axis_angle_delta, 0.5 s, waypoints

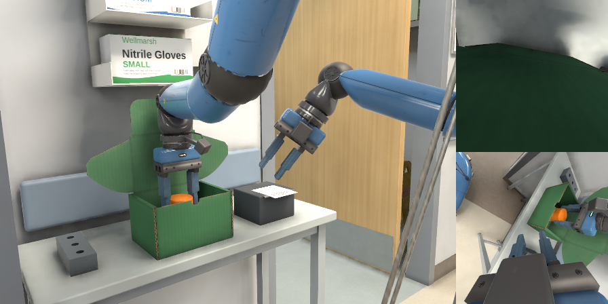R 422 -92 167, 43 42 -80, 61 52 60, 30. L 592 28 90, 0 0 -100, -16 -99 0, 58. Base. Camera -74 509 333, 71 -68 -16, -69 -72 -3

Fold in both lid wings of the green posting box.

right position: 0.0 0.0 0.0
left position: 0.0 0.0 -0.2; gripper: 7.2
base: 0.0 0.0 0.0
